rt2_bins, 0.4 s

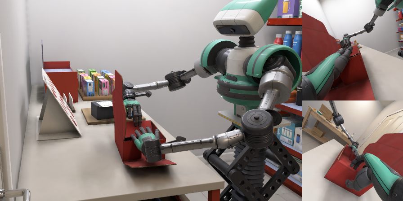R 463 -121 950, 4 49 -87, 6 87 49, 40, tips 15 15 124, 23 72 125, 6 70 123, -10 40 66, -21 39 60. L 457 88 902, -28 -58 -77, -8 81 -58, 29, tips 56 -104 74, 27 -143 97, 4 -153 102, -18 -145 97, -40 -122 83. Base. Camera 839 1271 1379, -29 -93 -22, -95 30 1

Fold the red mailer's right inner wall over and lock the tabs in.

0 128 130 124 99 129 128 162 128 133 128 128 126 128 129 131 129 128 128 128 128 128 128 128 128 128 128 128 128 178 127 127 128 128 128 128 128 128 128 128 128 128 128 128 128 128 128 128
